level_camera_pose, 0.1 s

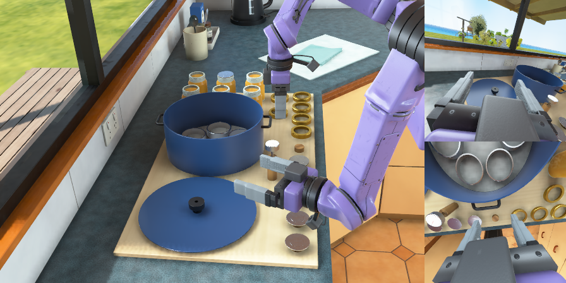R 147 669 1279, 0 100 1, 9 -1 100, 68. L 46 607 874, -83 0 56, 56 0 83, 94. Base. Camera 817, -3 51 86, 100 6 0
R537667570500600501509499600068 L512652468417500556556500583094 B500500500

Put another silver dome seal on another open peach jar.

R544675553500600500507500600068
